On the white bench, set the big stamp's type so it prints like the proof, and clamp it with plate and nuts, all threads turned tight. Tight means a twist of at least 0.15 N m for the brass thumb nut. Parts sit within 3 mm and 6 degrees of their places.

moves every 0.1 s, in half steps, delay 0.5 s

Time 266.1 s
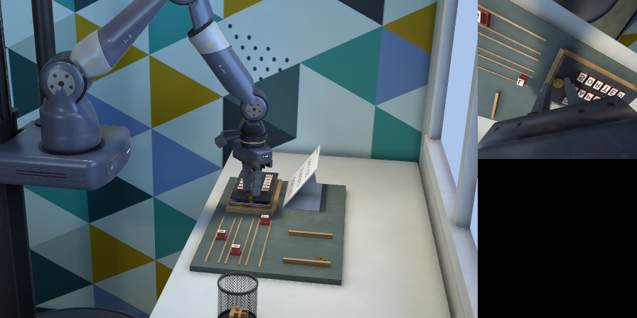C521 R512681660500600500440501580029e469551660

R539500432499390499500
R537500433499392499500
R537498433500390497500
R537498433500390497500
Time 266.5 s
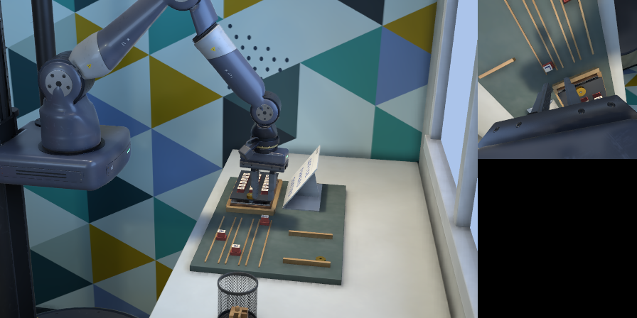C521 R520680646500600500402500518029e470553653

R539500432499390499500
R537500433499392499500
R537498433500392500500
R539498432500390500500
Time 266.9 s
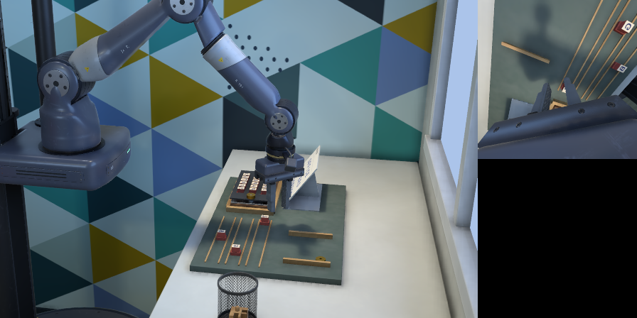C521 R529681632500600501420501440029e473558644

R539500432499390499500
R537500433500392497500
R535504436500396497500
R535510439499398499500
